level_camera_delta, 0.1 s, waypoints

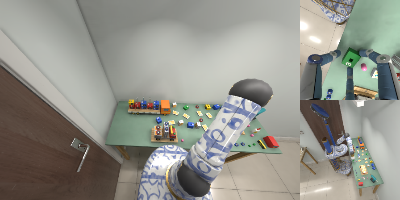R 439 770 255, 1 100 1, 13 -1 99, 54, tips 0 -35 147, 31 18 147, -30 18 147. Base. Camera 798, 0 75 66, 100 0 0

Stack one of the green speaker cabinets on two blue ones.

R500503500500500500478t500512500i490494500m511494500 B500500500
